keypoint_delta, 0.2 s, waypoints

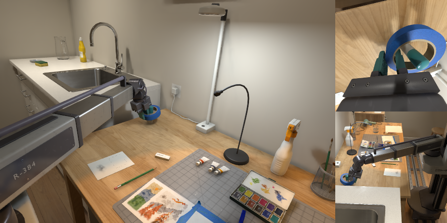R -104 444 946, 19 96 20, 68 -28 68, 21. Camera 502, 2 40 92, 100 -5 0

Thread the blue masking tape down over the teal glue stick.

R499528499516493516487504487
